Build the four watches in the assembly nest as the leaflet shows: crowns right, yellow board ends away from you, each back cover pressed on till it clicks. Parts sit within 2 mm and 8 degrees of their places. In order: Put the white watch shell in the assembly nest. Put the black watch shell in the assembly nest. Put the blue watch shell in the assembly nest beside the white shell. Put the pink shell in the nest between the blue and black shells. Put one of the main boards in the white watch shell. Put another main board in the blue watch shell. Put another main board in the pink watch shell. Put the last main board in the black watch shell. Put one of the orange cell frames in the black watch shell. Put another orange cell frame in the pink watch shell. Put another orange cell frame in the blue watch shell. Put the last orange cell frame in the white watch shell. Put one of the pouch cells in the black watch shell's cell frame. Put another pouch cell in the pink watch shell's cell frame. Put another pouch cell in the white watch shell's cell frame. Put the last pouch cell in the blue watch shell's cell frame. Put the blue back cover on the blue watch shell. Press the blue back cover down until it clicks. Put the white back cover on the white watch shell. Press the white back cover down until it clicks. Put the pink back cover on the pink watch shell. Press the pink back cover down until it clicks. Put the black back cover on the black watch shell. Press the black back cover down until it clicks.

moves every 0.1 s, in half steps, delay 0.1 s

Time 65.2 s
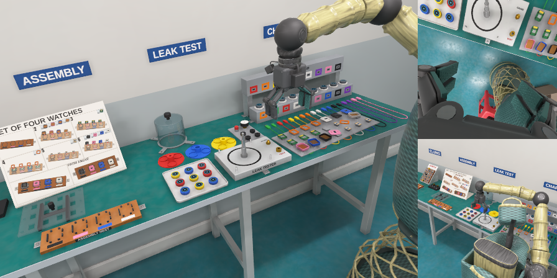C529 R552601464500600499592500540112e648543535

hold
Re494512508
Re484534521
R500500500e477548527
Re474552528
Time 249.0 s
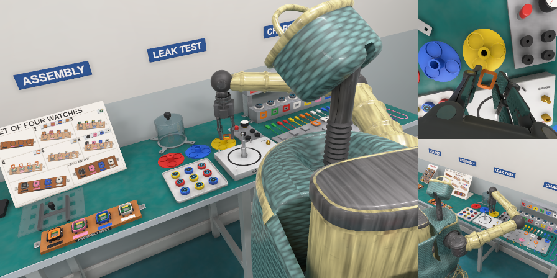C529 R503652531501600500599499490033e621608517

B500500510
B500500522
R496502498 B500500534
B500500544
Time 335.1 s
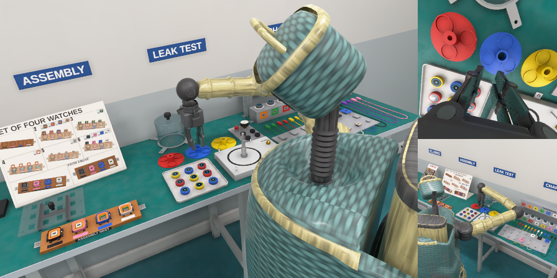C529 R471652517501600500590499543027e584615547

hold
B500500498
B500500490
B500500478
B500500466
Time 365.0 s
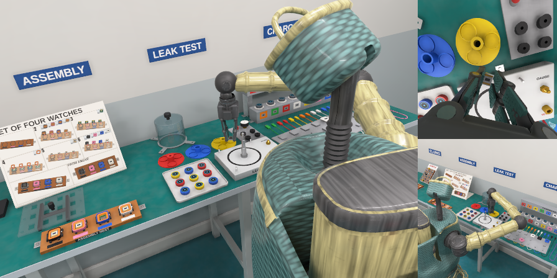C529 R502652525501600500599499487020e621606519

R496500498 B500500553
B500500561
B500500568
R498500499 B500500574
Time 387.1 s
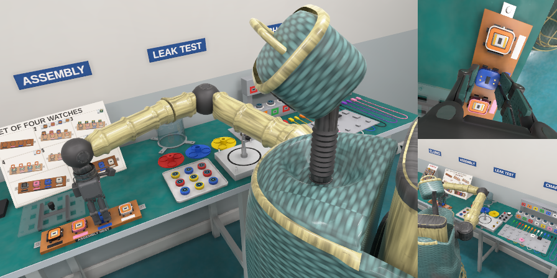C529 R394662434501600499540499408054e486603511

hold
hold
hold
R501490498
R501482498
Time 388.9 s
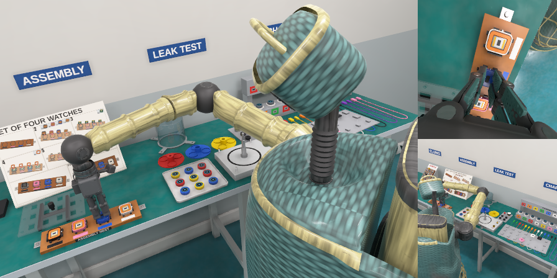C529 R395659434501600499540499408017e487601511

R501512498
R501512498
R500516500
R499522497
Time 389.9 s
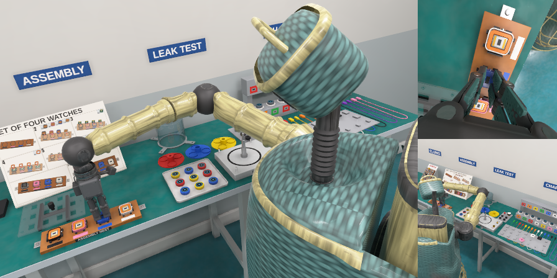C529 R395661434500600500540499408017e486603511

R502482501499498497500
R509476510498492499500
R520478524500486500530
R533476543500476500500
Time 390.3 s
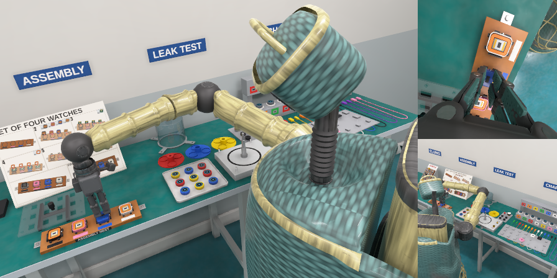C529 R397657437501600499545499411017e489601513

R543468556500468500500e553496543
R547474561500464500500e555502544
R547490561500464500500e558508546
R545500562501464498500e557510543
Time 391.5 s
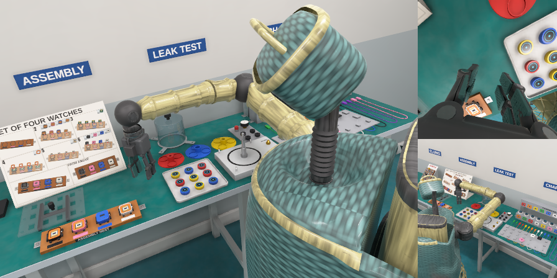C529 R427651476501600500596499472047e528606538

R547498561500464500500e566514525
R547500561500464500500
R547502562501464498500
R543502556501466498500
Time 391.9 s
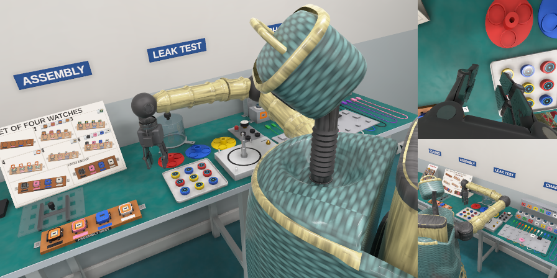C529 R439651491501600500600499503047e543608543

R539502550501470498500
R528502536501478498500
R515502520500488500500
R504502506
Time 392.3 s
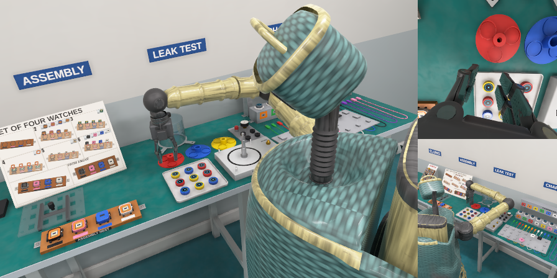C529 R444652498501600500599499516047e552609545

R502500501
hold
hold
hold
B500500495
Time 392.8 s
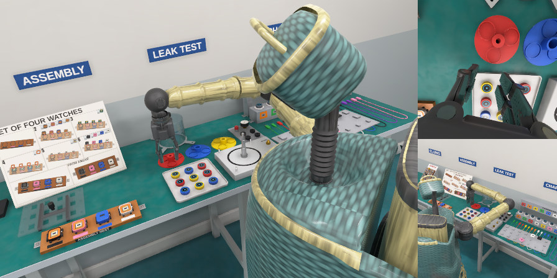C529 R444652498501600500599499516047e553609545

B500500484
B500500472
R502498501 B500500461
R502498501 B500500452
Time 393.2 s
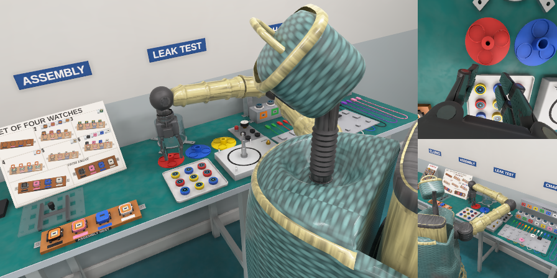C529 R453652505501600500599499511047e567609545

R502500501 B500500443
R502500501 B500500435
B500500429
B500500424
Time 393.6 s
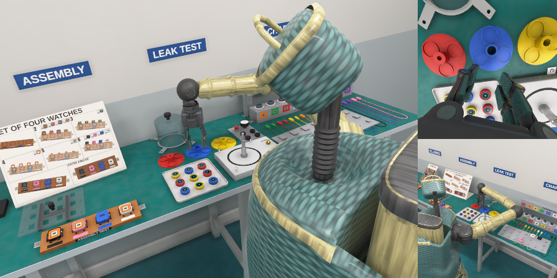C529 R480652521501600500600499493047e601609539

R501498498 B500500422
B500500421
B500500423
B500500425
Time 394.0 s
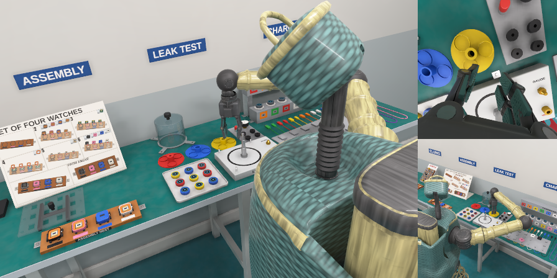C529 R524652535501600499594499467047e642609523

B500500430
B500500436
B500500444
B500500453
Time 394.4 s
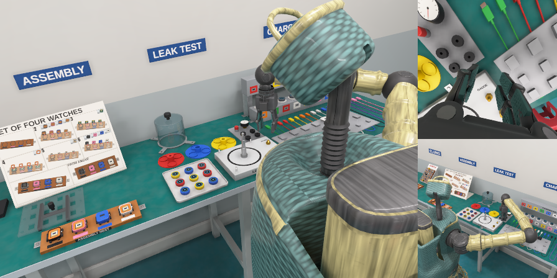C529 R555652538501600499587499451047e671609503

B500500463
R496500500 B500500474
Re497504503 B500500486
R496500500
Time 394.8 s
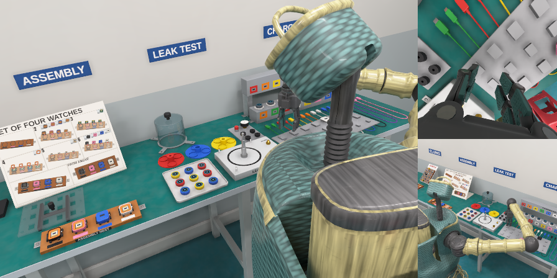C529 R573652537501600499582499442047e683610493

R496500500
hold
hold
hold
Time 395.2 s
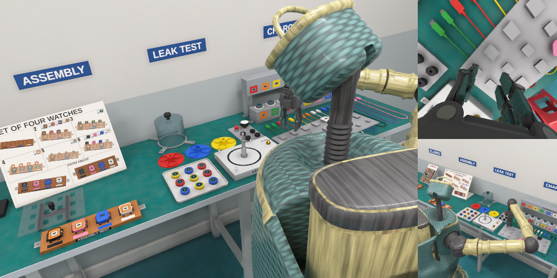C529 R573652537501600499581499442047e682610494

R510498507500494500500
R522498514500486500500
R537498525500476500500
R548498535500470500500
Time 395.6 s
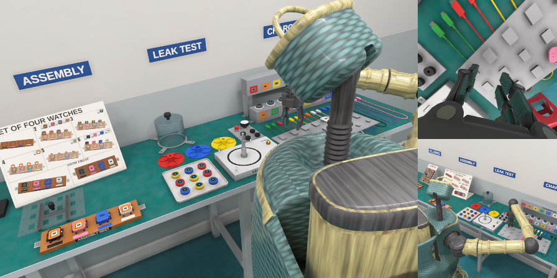C529 R577652540501600499587499451047e685610492

R554500537500466500500
R554502537500466500500
R554502537500466500500e523514484
R554502537501466498500e523514484
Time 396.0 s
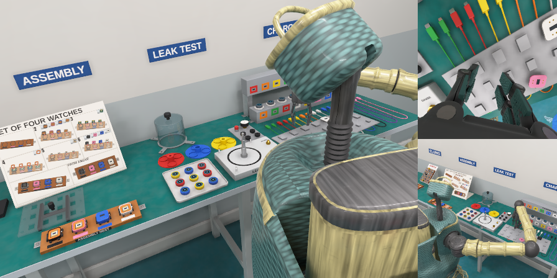C529 R590652549500600499597499477047e690612488

R554506535503466499500e523510482
R554506537503466499500e521508483
R556508536501466498500e517510486
R554510537500466500500
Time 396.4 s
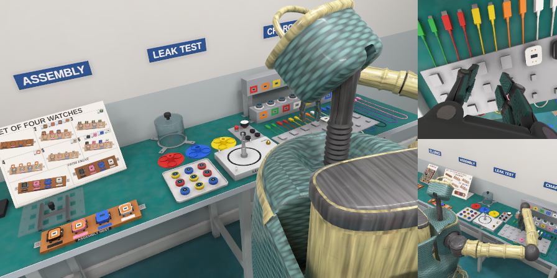C529 R601654556501600500600499500047e694615485

R554512537500466500500
R554512537501468498500
R550512535501468498500
R548514535503466499500
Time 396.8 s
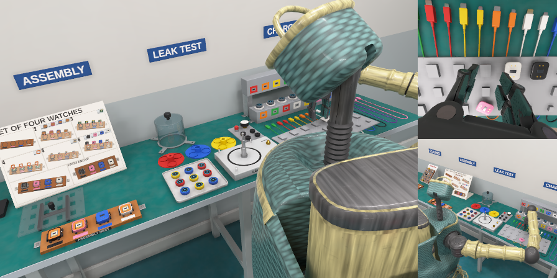C529 R613656564501600500597500525047e697616482

R548516535503468499500
R543514530500474500500
R529510519500482500500
R517506512503488499500
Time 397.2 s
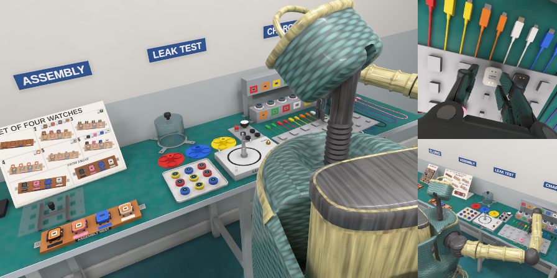C529 R622660571500600500590500544047e699617481

Re503508497
hold
hold
R500506500498500499500
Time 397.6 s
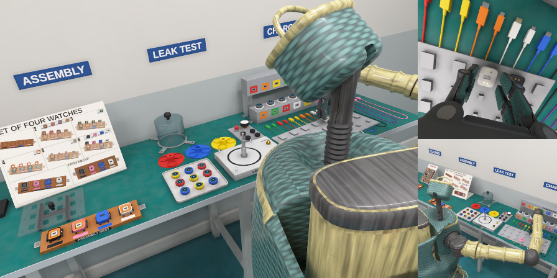C529 R623660571500600501589499546047e699618480

R500514500
R498518499
R500514500
R500508500
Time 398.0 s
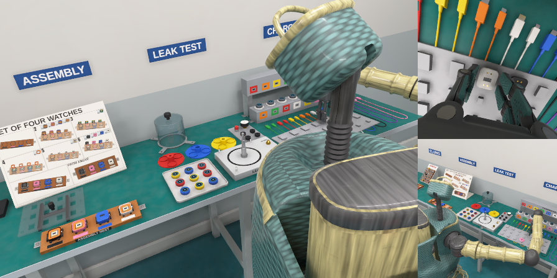C529 R623664571501600500589499546047e699619480

hold
R498500499
R498498499500500500488
hold
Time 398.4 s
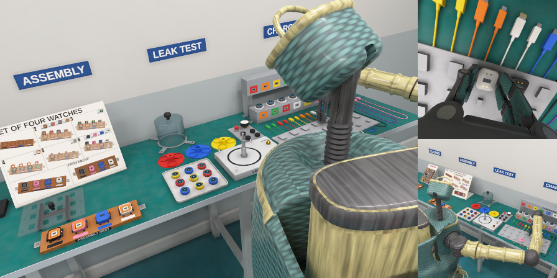C529 R623664571501600500589499546046e699619480

hold
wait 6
R501498498
hold
hold
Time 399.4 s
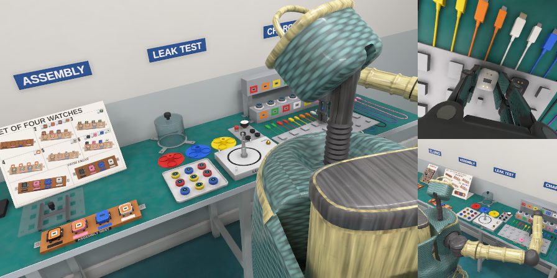C529 R623664571501600500589499546039e699619480

hold
R491486496
R480474491500504500500
R458474481500508500500
R435482469500512500500
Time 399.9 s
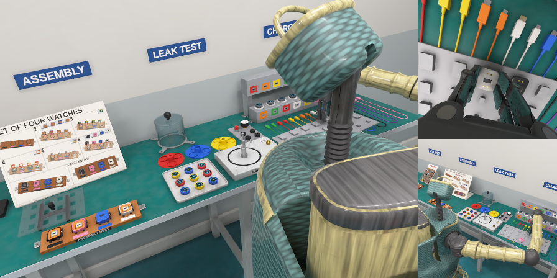C529 R620660570500600500590500544039e698617481

R412484456500516500500e474496524
R390480447500520500500e464494532
R377480443500524500500e454490539
R371480440499524502500e443484545
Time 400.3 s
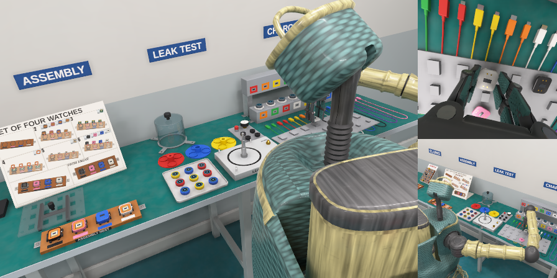C529 R600657560501600501595499532039e691615488

R371484440499524502500e441484544
R371484440499524502500e430486548
R371488440497524501500
R369490439497524501500
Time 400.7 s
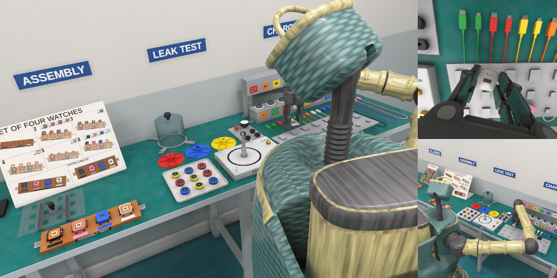C529 R569653546501600500599499511039e676612498

R369492439500524500500e411484548
R369494439502524501500e405486545
R375496442499524502500e403484540
R382496445499522502500e406486535
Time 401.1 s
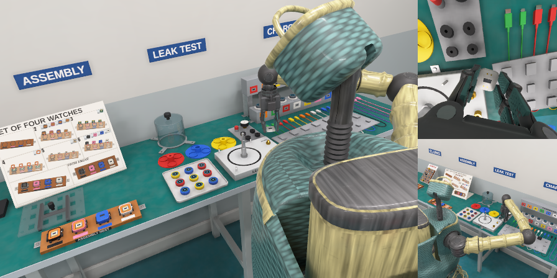C529 R544652535502600500600498495039e656608508

R399500452499520502500e415490528
R417502461499516502500e429492521
R443500475499510502500e450494513
R469500486500506500500e473500507
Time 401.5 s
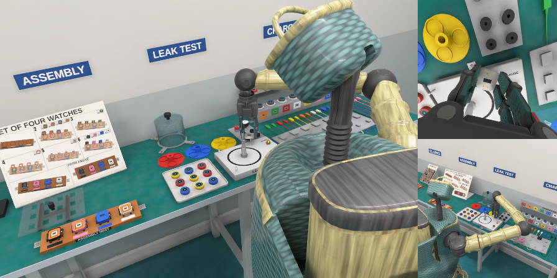C529 R523651525501600500598499482039e640605513

R487500494e488500503
R496500498
hold
hold
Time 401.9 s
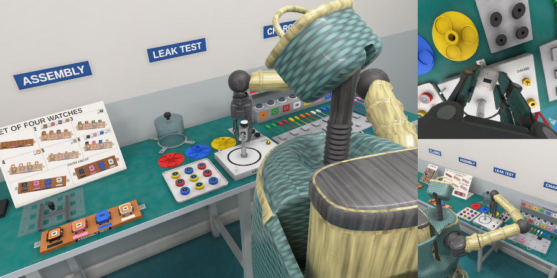C529 R521652524501600500598498480039e638605513

hold
hold
R502500501
hold
R502500501
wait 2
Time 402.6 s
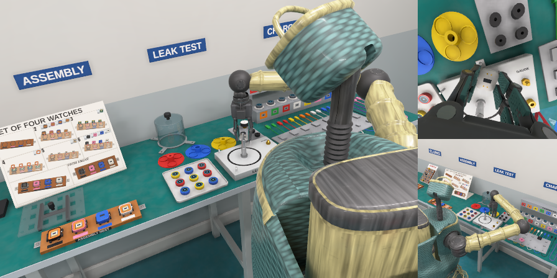C529 R521652524501600500598498480039e639606513

hold
R498500499 B500500502
B500500510
B500500522
R496500500 B500500533
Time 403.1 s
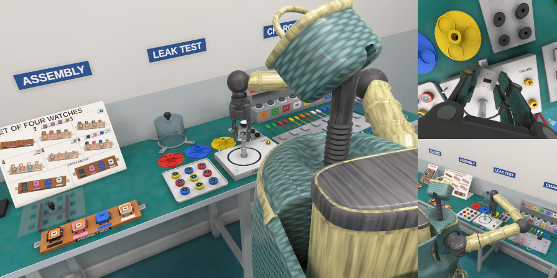C529 R516652523501600500599499483039e634606516

B500500543
R496500498 B500500553
B500500562
B500500569
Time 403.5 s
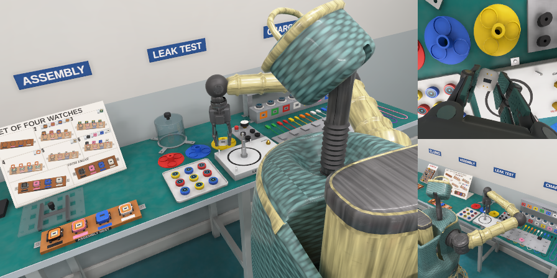C529 R491652515501600500600499499039e609606526

B500500573
B500500576
B500500578
R498500499 B500500579
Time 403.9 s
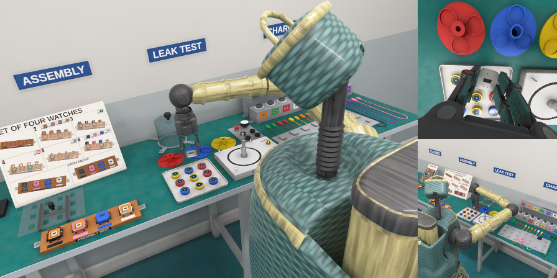C529 R458652497502600500598498521039e570605534

B500500577
B500500572
B500500567
B500500560
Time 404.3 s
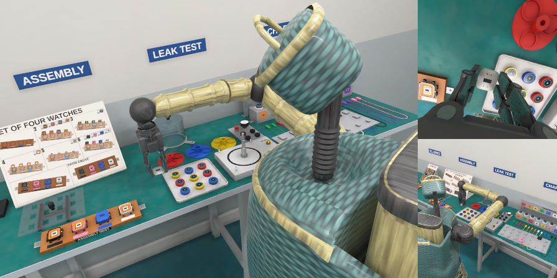C529 R431652472502600501591498542039e532605533

R503498499499500502500 B500500552
B500500542
B500500532
R501500503 B500500520
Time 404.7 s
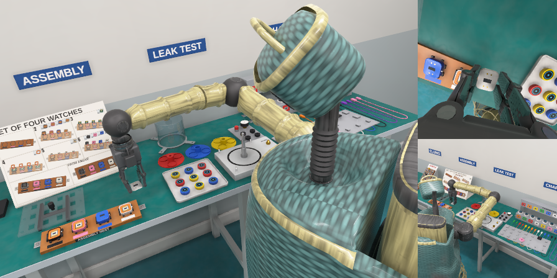C529 R417652453501600501584499555039e510605528

B500500509
R503500503
hold
hold
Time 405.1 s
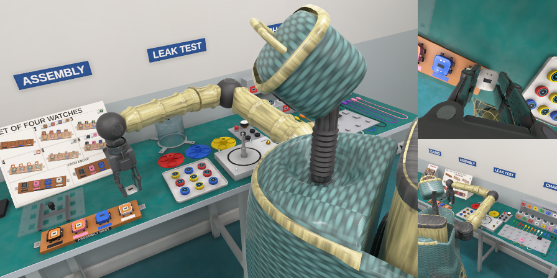C529 R417652453501600500583499555039e508606528

hold
R489520471500514500500
R479538445500526500500
R477540444501524498500
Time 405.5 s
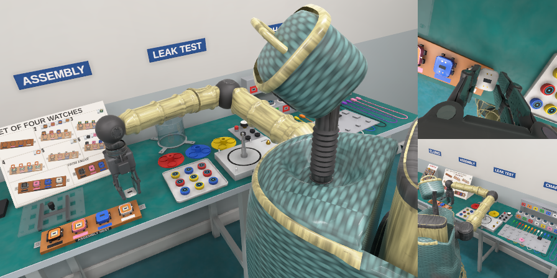C529 R414656447501600500588499547039e503606525

R486526463498516499500
R494512484497508501500
hold
hold
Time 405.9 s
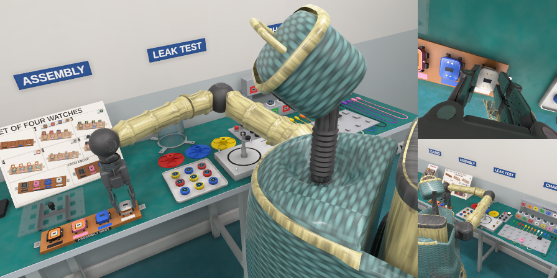C529 R412660442501600499592499540039e500608523

R501498498
R501500498
hold
R499500497
hold
R500500500
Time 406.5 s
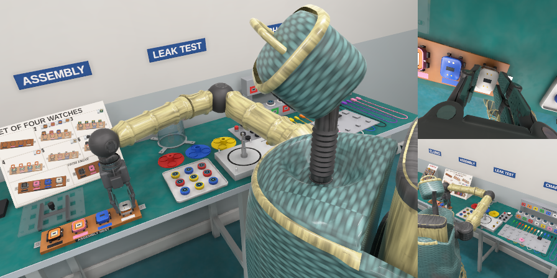C529 R412660442501600500592499540039e499608523

hold
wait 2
R501504498
R500506500
R500508500
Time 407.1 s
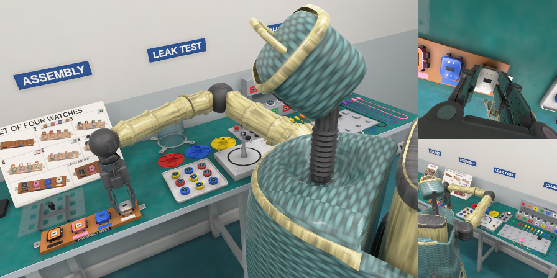C529 R412661442501600500592499540039e500608523

R500506500
hold
hold
hold
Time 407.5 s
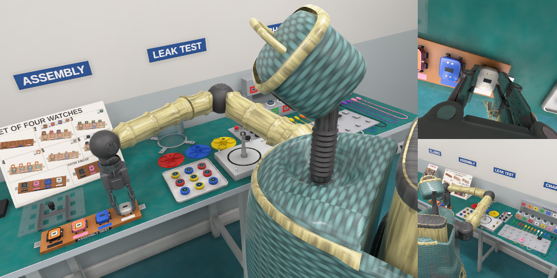C529 R412661442501600499592499540039e500608523

R502500501501500498510
R502500501501500498506
hold
hold
